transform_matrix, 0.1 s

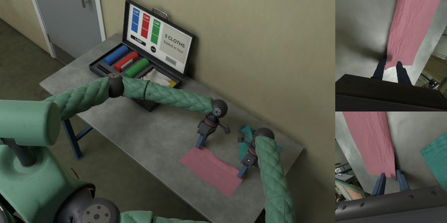R 708 -445 23, -50 0 -87, 87 0 -50, 30. L 708 -209 24, -50 0 -86, -86 -1 50, 30. Base. Camera -34 -569 1317, 49 37 -79, 64 -77 3
right matrix: 0.000 0.867 -0.499 0.708 1.000 0.000 -0.001 -0.445 -0.001 -0.499 -0.867 0.023; gripper: 0.030
left matrix: 0.005 -0.864 -0.503 0.708 -1.000 -0.007 0.000 -0.209 -0.004 0.503 -0.864 0.024; gripper: 0.030
base: 0.000 0.000 0.000

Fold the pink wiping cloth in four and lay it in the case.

right matrix: 0.000 0.867 -0.498 0.714 1.000 0.000 -0.001 -0.445 -0.001 -0.498 -0.867 0.033
left matrix: 0.004 -0.865 -0.502 0.714 -1.000 -0.006 0.001 -0.210 -0.004 0.502 -0.865 0.034
